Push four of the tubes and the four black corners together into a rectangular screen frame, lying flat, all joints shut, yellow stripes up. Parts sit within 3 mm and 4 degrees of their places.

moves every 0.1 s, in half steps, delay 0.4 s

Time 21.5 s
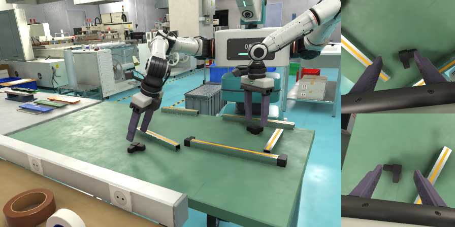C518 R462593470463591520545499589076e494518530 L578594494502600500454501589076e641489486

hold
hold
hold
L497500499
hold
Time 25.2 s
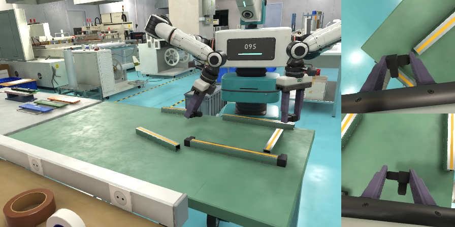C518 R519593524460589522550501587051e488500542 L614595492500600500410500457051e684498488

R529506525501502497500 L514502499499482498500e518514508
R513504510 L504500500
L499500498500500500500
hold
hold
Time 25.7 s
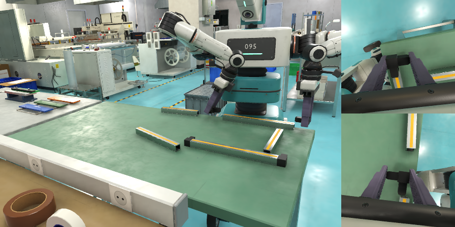C518 R542597544461589524552501585051e503500531 L628598491500600500446500416051e701511493

hold
R500520500 L501520502
R500538500500502500500 L501540502501500502500
R499536498 L500538500e502528493
R501526497 L498526501e504526494
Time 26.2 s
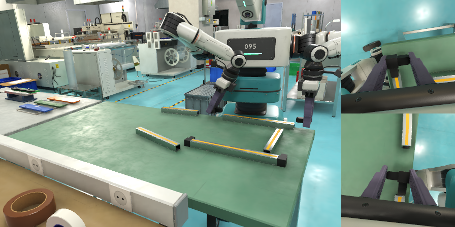C518 R543597545461589524553500585051e503500530 L628598491500600500447500415051e700511493

R506514498 L493512505498500501500
R512504493 L488502507
R517500489 L485500510
R520500486 L481500512
R524500484 L476500516
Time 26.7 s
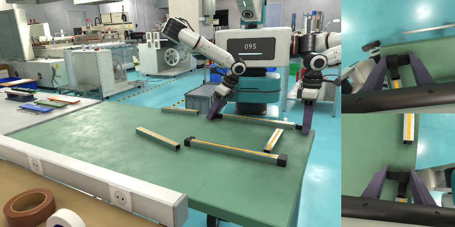C518 R543605544461589525554500584051e505505527 L628606491500600500447500415051e700516491

R531502481497500497500 L469500521
R532502479495502493500 L467500519505496507500
R536502477493506488500 L467500519506494510500
R529502480 L475500514
hold
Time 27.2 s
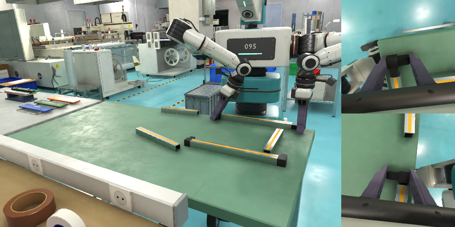C518 R548605542460588525553500585051e509506525 L624606494501600499447500415051e695515488

hold
R512500491496500495500 L490500508502500506500
R503500497497498499510 L497500503501502502510
R501500497499498498509 L499500503500502500509
hold
L500500500
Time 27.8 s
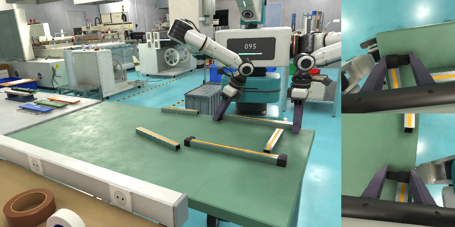C518 R550605540462589525554500584051e511507524 L621606495500600500448500415051e692515486

hold
hold
R498494501 L500494500
R498466501 L500466500
R497438497 L499438498500502500500e510468515
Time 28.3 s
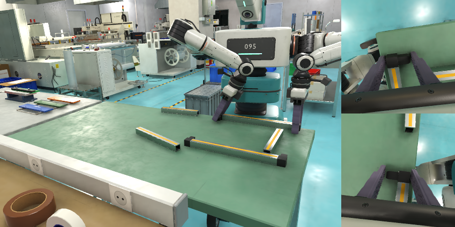C518 R550605540462589524554500584060e510507524 L621606496500600500447500415061e692515486

R479446480495500493500 L491444493500514500500
R459468460489498483489e420474559 L481466484500528500489
R436484446483498472500e386482592 L465482471502544499500
R421490441479498463500e362506625 L458488463502558499500
R422494453476496460500 L454492460500564500500
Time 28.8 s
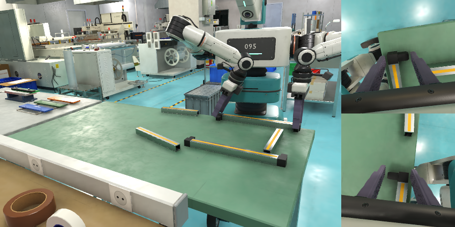C518 R549596539463590523553500585060e505500529 L621597495499600499445499416060e693510488

R427496473474496461500 L454494460498564501500
R438496496477496462500 L455496462498562501500
R449498518479496463500 L458498463500560500500
R457500534480498465500 L460500464500558500500
R467502552481498467500 L461502466498554501500
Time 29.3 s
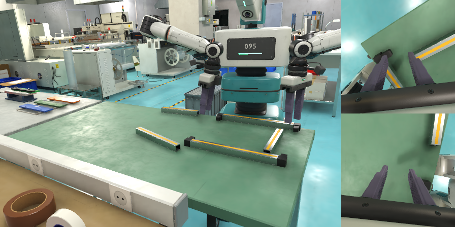C518 R530592526493600505551500586049e470505566 L610593486500600501412500452049e682508483

R473502564483498468500 L464504467498552501500e463502489
R480504574483498468500 L466506468498550501500
R486506585484498470500e587576663 L467506470498546501500
R490506594487498471500e605538648 L468506472500544500500
R491504594488498475500e609512621 L470506473501542502500
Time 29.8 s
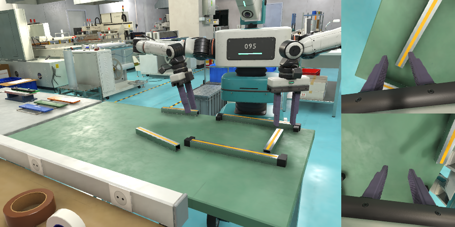C518 R518592535528595485549500587049e465531616 L598593476500600501400500506049e671510478

R494502584489498478500e600506590 L476506477499536503500
R499502563492498486500 L483506485498524501500
R499502530497498493500
R499500509 L497500497500502500500
hold
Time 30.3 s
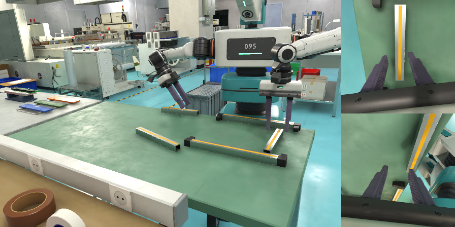C518 R515593558553580471547500588049e493543654 L590594468500600501412500547049e662513476

hold
hold
hold
R497502499
hold
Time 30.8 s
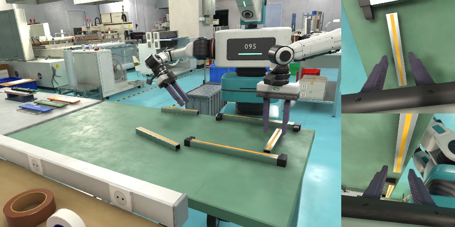C518 R515593565557576470546500589049e498543657 L588595467500600501416500554049e661513476

hold
R500528500 L502530499498500501500
R501556502 L503556497
R501552502e499502498 L503554497
R500536500503500501460e497508497 L499536498500500500460
R498518501501500502460e497500497 L500520500500500500460
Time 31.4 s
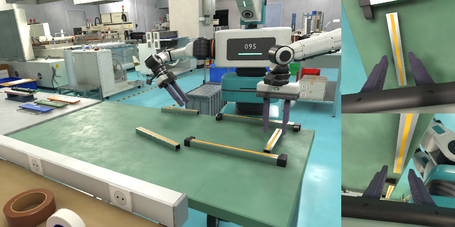C518 R514594565557576470546500589049e497543657 L588595467500600500416500554049e661514475

R498506501500500500460e501500502 L500506500500500500460
R500500500500500500500e500502500
R502500499500500500472 L501500502500500500463
hold
R500494500 L500494500
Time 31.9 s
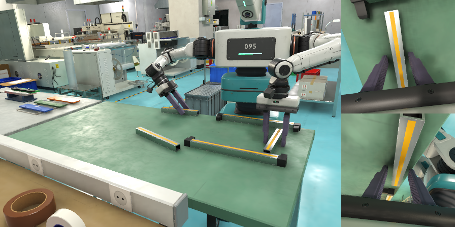C518 R514604565557577471546500589049e497543656 L588606466500600500416500554049e660518475

R500464500 L500466500
R501436497500498500500 L500436500
R511442485500484500500 L506442500
R521462466500470500500e425500439 L510466498
R529478448500456500500e395494401 L512486498
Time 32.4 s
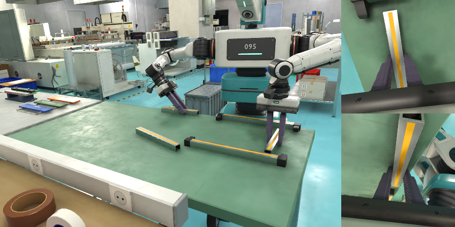C518 R514603565557576471546500589025e497543657 L588605467500600500416500554025e661517475

R534484438500446500500e381468366 L514494499
R535488435500442500500 L518498497
R534492433498442501500 L520498496
R532494434498442501500 L518498497
R533498429498440501500e473452315 L519498499
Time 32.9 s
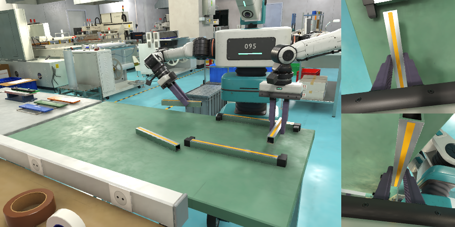C518 R519592558562577484526500597025e482542644 L590594466500600500416500554025e664513476

R534502427498438501500e501464311 L521500498
R537506423499434498500 L522502496e519498505
R534510416498430501500 L523502498e519494505
R534514418498430501500 L521502498500498500500
R527512436498446501500 L516502498
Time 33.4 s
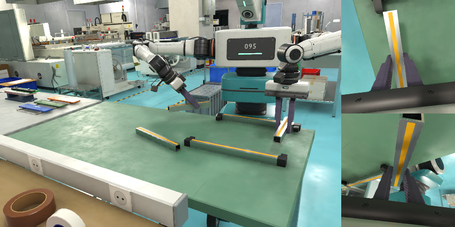C518 R529590537559577525463499593025e462524584 L596594466500600500416500554025e670514477

R516508459498466501500 L510500498
R504506483498484501500 L504500500
R500502496
hold
hold
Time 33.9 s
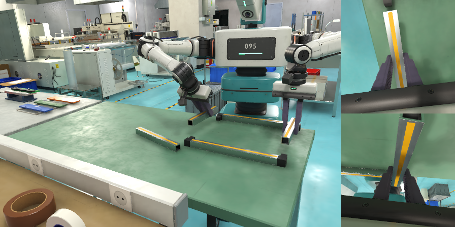C518 R537592517536576554418499557025e479522544 L601595465500600500415500553025e674513478

R500528500 L498526501
R498554501499502498500 L498554501
R498554501 L500554500
R500538500498500501513 L500536500500500500513
R501520502 L501516502
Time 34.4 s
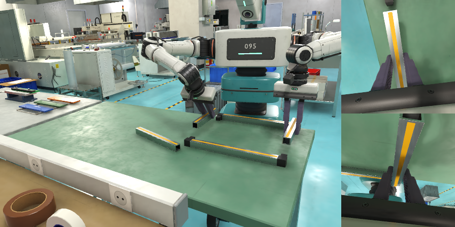C518 R538595516534577554415500553025e480524542 L602597465500600500415500553025e674514478

L500504500
hold
hold
hold
R500494500 L500494500
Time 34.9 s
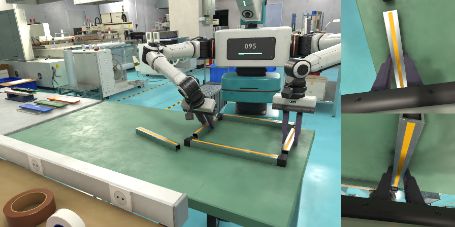C518 R537604516534577554415500553037e480529542 L601606465500600500415500553025e673518477

R500464500 L500466500
R502438499500498500500 L498438501500502500500
R516444502494484502500 L481442497500516500500
R533466507488466507508e528464474 L460464492500534500508
R556482510478444509500e548460458 L431478484500556500500e433490488
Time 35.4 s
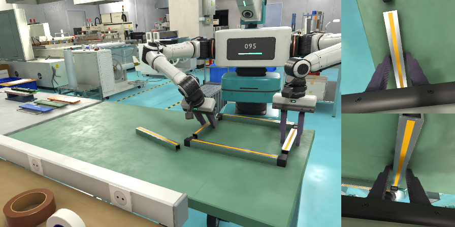C518 R537603516534577554415500553038e480528542 L601605465500600500415500553038e673518477

R577488511469426508500e567460446 L408482478500576500500e411496486
R587494509463418504500e576462447 L397486478500584500500e401506487
R591498507463416497500e576468453 L399496477500584500500e399514494
R593502507464416490500e571476462 L399502477499584503500e397518501
R597508505464418486500 L397506478499584503500
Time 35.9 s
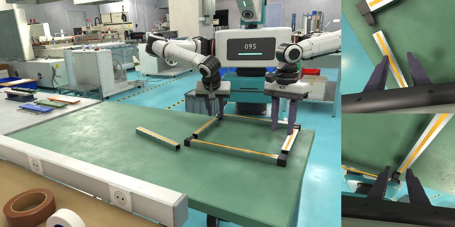C518 R549591517508587548401501515046e489517534 L587592462500600500444500583046e660513475

R601514506469418480500 L396512476498586501500
R599516506473420476500 L403516476498582501500
R576512507481440479500 L426514482498562501500
R549508505490462485500 L454510488498540501500
R524504501496482491500 L478506494497520503500
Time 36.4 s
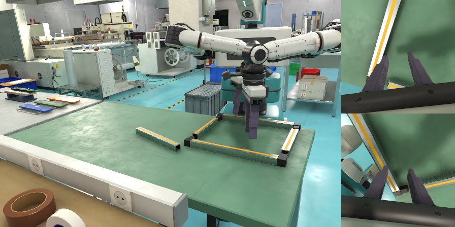C518 R576593519491599512422500437046e510511523 L558593456500600501523499597046e629519477

hold
hold
L499500498500498500500
hold
hold
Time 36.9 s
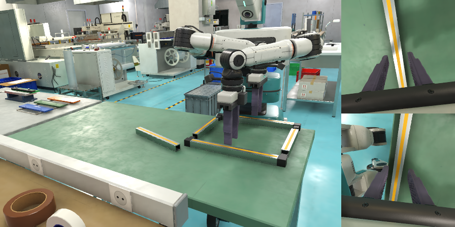C518 R588595520500600500447500415046e514514521 L547595453500600500554500584046e616523483

R500530500e507506497 L501530497
R502556499498502501500e514520492 L501556497499500498500
R501554497 L499554498
R500536500 L499538498
R500518500 L500518500
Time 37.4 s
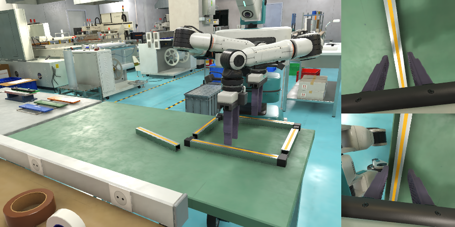C518 R588596520500600500447501415046e514514521 L546595453499600500553500584046e616523482

R500506500
hold
R500500500500500500460 L500500500500500500460
R500500500500500500460 L500500500500500500460
R500500500500500500460 L500500500500500500460
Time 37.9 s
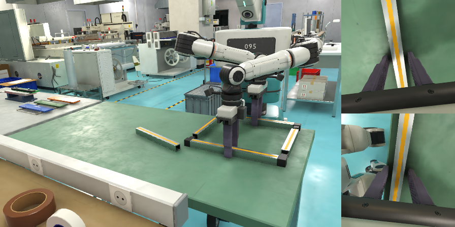C518 R588606520500600500446500416046e516519519 L547606453500600500554500584046e615529483

hold
R500500500500500500475
L500500500500500500476
R499500498 L501500502
R493500488 L506500515
R484500476 L513500527
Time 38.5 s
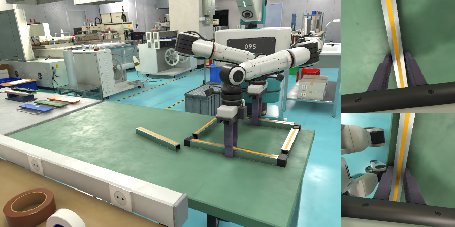C518 R588606520500600500446500416025e516519519 L547606453500600500554500584025e615529483

R484498476 L513500523
R489498483 L509500518
R489500483 L510500520
R488498481 L512500521
R492498484 L510500513
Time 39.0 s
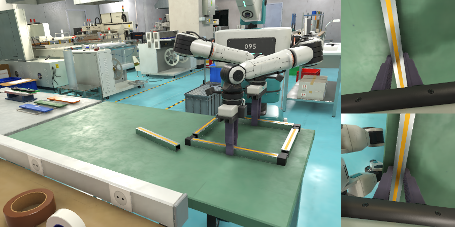C518 R586606517500600500446500416025e513519520 L548606456500600500554500584025e619528480

hold
hold
hold
hold
hold
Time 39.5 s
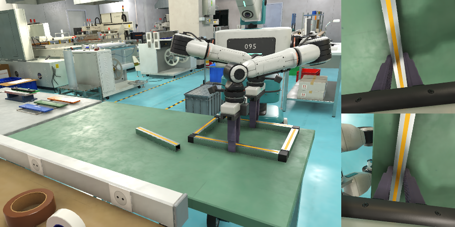C518 R584606512500600500446500416025e511519521 L551606461500600500554500584025e623527479

R503498501
R503496501
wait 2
R498498494 L505500507
R493498488 L510500513
R489498483499500503500 L510500515502500499500
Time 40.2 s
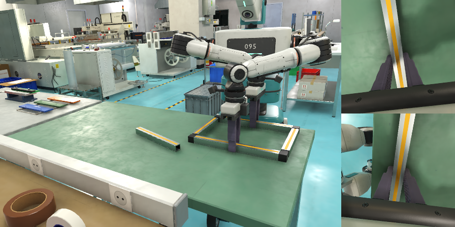C518 R584606513500600500446500416025e512519521 L551606461500600500554500584025e623527479

R489498483497500503500 L508500516504500499500
L507500512
hold
hold
R496498495 L500500506
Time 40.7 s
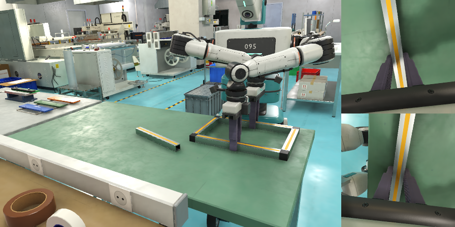C518 R583606510500600500446500416025e511519521 L553606463500600500553500585025e625526478

R497498499498502501519 L499500503500500500519
R500498500500500500500
L499500503
R500498500
hold
hold
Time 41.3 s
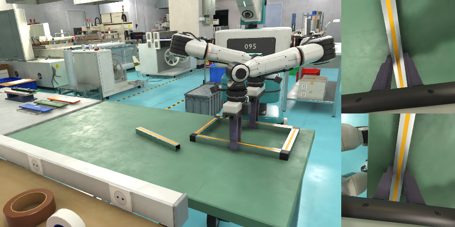C518 R583606511500600500447500415025e511519521 L553606463500600500553500585025e625526478

R500494500 L500494500
R500466500 L500466500
R499436503 L502436499
R488434507 L515432501
R474444510 L531442503
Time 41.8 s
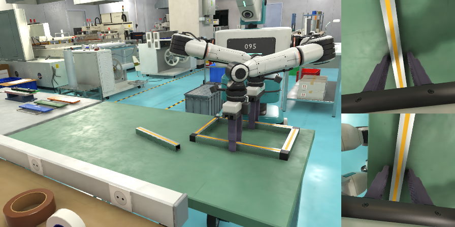C518 R583605510500600500447500415044e511519521 L552606463500600500553500585044e625526478

R455446516 L552444501
R440442521e439466543 L570442503
R432444524e436468551 L576444503
R436452523e440478549 L574452503e573468500
R451466517 L556466502
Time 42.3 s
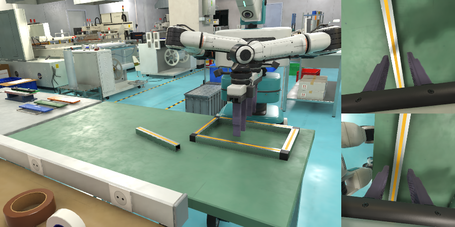C518 R577589513500600499447499415044e503511526 L559589463500600500553500585044e633517477

R470480512 L537480501
R485492506 L518492502
hold
hold
hold
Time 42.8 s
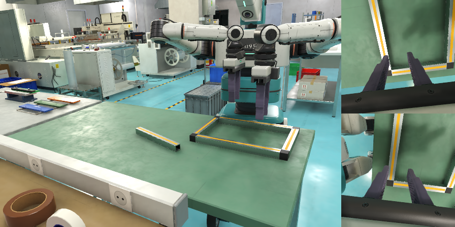C518 R562577518500600499447499415044e489505538 L576578464500600500553501585044e651510476

hold
hold
R499502498
hold
hold
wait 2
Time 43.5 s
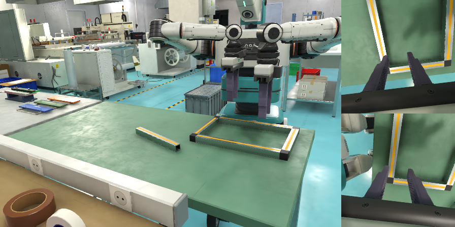C518 R562577518500600500447500415044e489505538 L577577464500600500553500585044e651510476

hold
hold
hold
hold
hold
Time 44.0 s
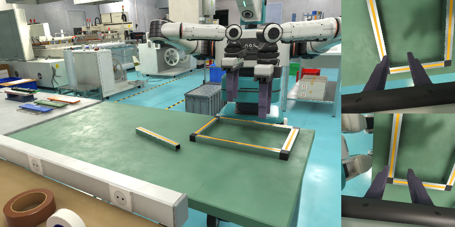C518 R562577518500600500447500415044e489506538 L577577464500600500553500585044e651510476

hold
hold
hold
hold
hold
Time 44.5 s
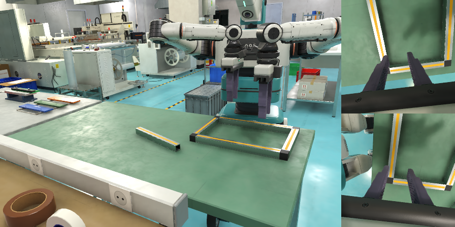C518 R562577518500600500447500415044e489506538 L577577464500600500553500585044e651510476

done
